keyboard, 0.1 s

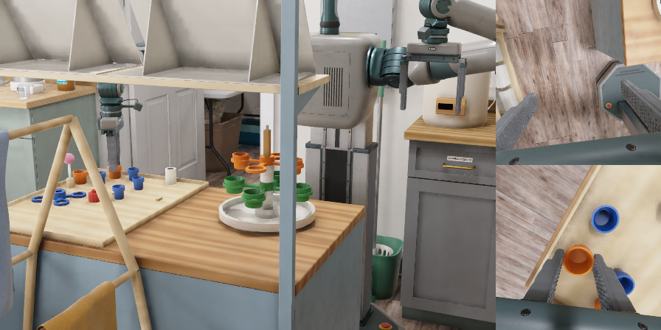R -433 573 2149, 0 100 0, -2 0 -100, 45. L 472 314 1763, 0 100 0, -91 0 42, 128. Base. Camera 618, 0 26 97, 100 0 0

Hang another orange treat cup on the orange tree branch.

R> r5 x10
